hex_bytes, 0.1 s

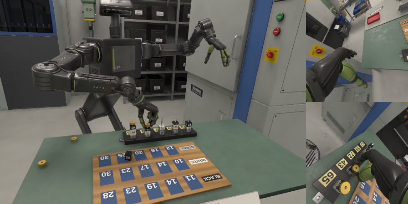R -14 396 787, 0 100 0, 85 0 52, 18, tips 15 30 124, 24 63 125, 6 63 126, -10 43 56, -22 42 51. L 353 143 1061, 0 100 0, -71 0 70, 96, tips 15 12 123, 21 -106 124, 4 -106 125, -13 -107 122, -28 -104 102. Base. Camera 480, 1 34 94, 100 -3 0

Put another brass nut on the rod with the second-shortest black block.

8008008008047F39BEF578007F180780080D806800800800800800800800800800800800800800800800000800800800800800800800800800800800800800800800800800800
